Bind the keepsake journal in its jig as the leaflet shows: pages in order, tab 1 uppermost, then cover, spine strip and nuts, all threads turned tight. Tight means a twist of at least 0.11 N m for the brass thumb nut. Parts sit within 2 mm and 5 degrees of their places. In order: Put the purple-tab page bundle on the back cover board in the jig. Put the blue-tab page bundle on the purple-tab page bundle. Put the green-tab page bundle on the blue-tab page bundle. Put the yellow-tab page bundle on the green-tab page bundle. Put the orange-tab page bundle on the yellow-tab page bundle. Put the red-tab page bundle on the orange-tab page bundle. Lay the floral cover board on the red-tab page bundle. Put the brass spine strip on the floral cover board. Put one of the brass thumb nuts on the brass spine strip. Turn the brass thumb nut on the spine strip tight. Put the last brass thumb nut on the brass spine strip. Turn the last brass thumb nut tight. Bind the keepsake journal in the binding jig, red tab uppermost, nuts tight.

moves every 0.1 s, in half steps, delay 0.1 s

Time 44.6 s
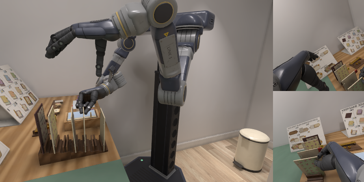C515 R449560387498556417401489495000t515540624i516553625m506544574r490540566l479539559e446556499 L461510346454587517588544516096t515512623i521394624m504394625r487393622l472396602e533537380

Rt503522490m500500497r500500497
R500498502500500500500i504477489m500500497r500500497l501500498
Rm500500497r500500497l500500498
Rm500500497r500500497l500500498
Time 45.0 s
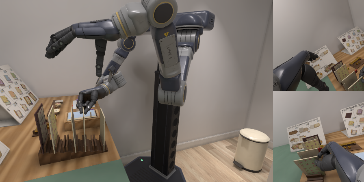C515 R449560387498556417401489495000t515541624i518553625m506544569r490540562l479540556e446556499 L461510346454587517588544516096t515512623i521394624m504394625r487393622l472396602e533537380

R500498502500498500500
R500492504500492496500m500500497r500501497l500501498
R496484506502488490500
R492476508502484488500m500500497l500501498e472484516
R490468514502480488500
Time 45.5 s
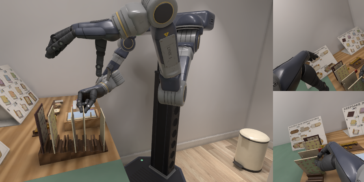C515 R448559387504557418401493490000t515541624i517553625m506544565r490541558l479541553e445555501 L461510346453587517588544516096t515512623i521394624m504394625r487393622l472396602e533537380

R488458528502484490500m500501498r499501499l500501499
R486452542502490492500
R479450560e478484548
R473454574502498498500t504522490r500501499l500500499e481482562
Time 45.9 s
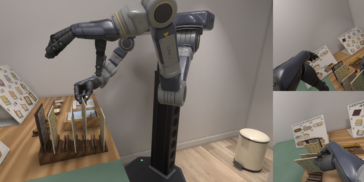C515 R447552391517557420402500479000t515541624i517552625m506545563r490542557l478542552e439552507 L461510346454587517588544516096t515512623i521394624m504394625r487393622l472396602e533537380

R469462584502500496500e491482576
R467472588504500492500e497480584
R467482578506500488500e495476574
R469490562510502482500e491474556
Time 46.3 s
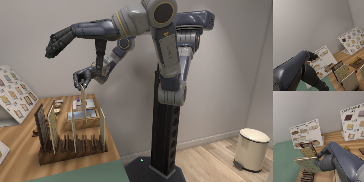C515 R440542410520558421402504478000t515541624i517552625m506545562r490543556l478542551e437548523 L461510347453587517588544516096t515512623i521394624m504394625r487393622l472396602e533537380

R472498544514502474500e484472530
R474504530514502470500e478474512
R476508522516504468500e474476504
R478508520516504466500e476474498
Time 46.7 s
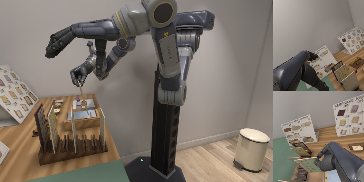C515 R434542420530560426405524481000t515541624i517552625m506545562r490543556l478542551e434542532 L461510347454587517588544516096t515512623i521394624m504394625r487393622l472396602e533537380

R478506520516502466500
R478508522516502468500
R478508520516502468500
R478508520516502466500
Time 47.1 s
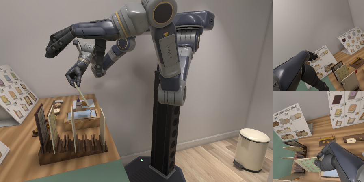C515 R429544425543560433413549488000t515541624i517552625m506545562r490543556l478542551e430538532 L461510347454587517588544516096t515512623i521394624m504394625r487393622l472396602e533537380

R480508520516502466500
R480510520516504468500
R480518518516504468500
R482526514516502468500e486488490
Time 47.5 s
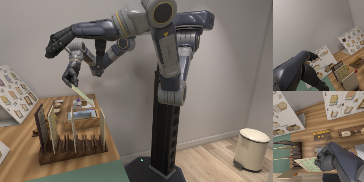C515 R425545429555556438427568495000t515541624i517552625m506545562r490543556l478542551e427535531 L461510347454587517588544516096t515512623i521394624m504394625r487393622l472396602e533537380

R484532512516502468500e486490488
R486538510516502468500e490496484
R486540510516504466500
R488542510518504466500t505522490r500501500
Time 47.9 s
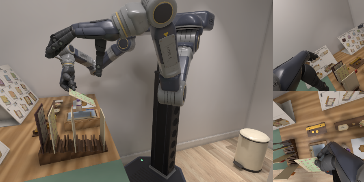C515 R421551432567548443445583506000t515541624i517552625m506545562r490543556l478542551e425533528 L461510347454587517588544516096t515512623i521394624m504394625r487393622l472396602e532538380

R488542510516502468500
R488542508516502468500
R486542508516504468500
R488540508516504470500
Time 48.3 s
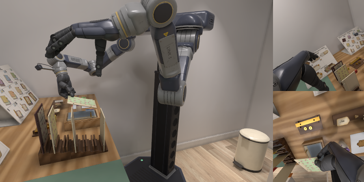C515 R418561434578535447472594520000t516541624i517552625m506545562r490543556l478542551e423534523 L461510347454587517588544516096t515512623i521394624m504394625r487393622l472396602e533537380

R492534508514502476500
R494526508510500482500
R496514504506502490500
R500504502502502496500
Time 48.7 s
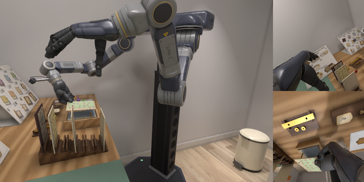C515 R416569436582524449491595530000t516541624i517552625m506545562r490543556l478542551e422534518 L461510347454587517588544516096t515512623i521394624m504394625r487393622l472396602e533538380

hold
hold
hold
hold
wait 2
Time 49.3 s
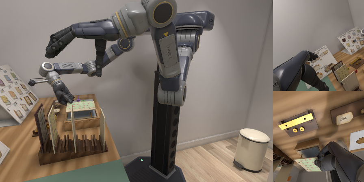C515 R415569436582523448493595531000t516541624i517552625m506545562r490543556l478542551e422534517 L461510347454587517588544516096t515512623i521394624m504394625r487393622l472396602e533538380

hold
R504502500502498500500
R504506498506498500500
R504508498506498500500
R504508500506498500500
R504508502504498500500
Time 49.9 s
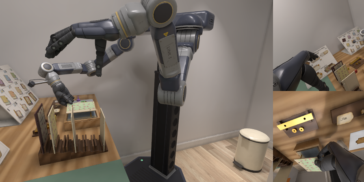C515 R416571435583525450492594534000t516541624i517552625m506545562r490543556l478542551e421533516 L461510347454587517588544516096t515512623i521394624m504394625r487393622l472396602e533537380

R504508502e496494496
R504508502
R502506500500500500500
R502508500502500500500
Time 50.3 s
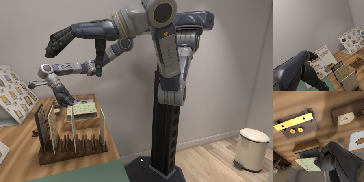C515 R416573436584526451492593536000t516541624i517552625m506545562r490543556l478542551e421532515 L461510347454587517588544516096t515512623i521394624m504394625r487393622l472396602e533537380

R502508500506500502500t506522490
R502506500508500504500
R502504498510500504500
R504504498510500504500
